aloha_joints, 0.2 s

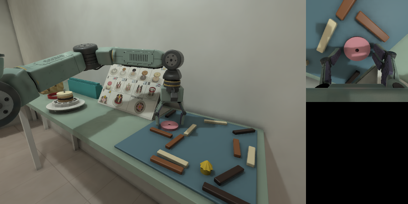R joints -6 106 90 97 74 88 70, 607 -357 34, 0 0 -100, -34 94 0, 88. Torso joints 617. Base. Camera 82 -474 295, 89 33 -32, 35 -94 2
[-0.111, 1.850, 1.578, 1.691, 1.295, 1.533, 1.218, 0.73, 0.617, 0.000, 0.000, 0.000]

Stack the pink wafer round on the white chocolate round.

[-0.110, 1.838, 1.590, 1.697, 1.308, 1.521, 1.215, 0.73, 0.617, 0.000, 0.000, 0.000]
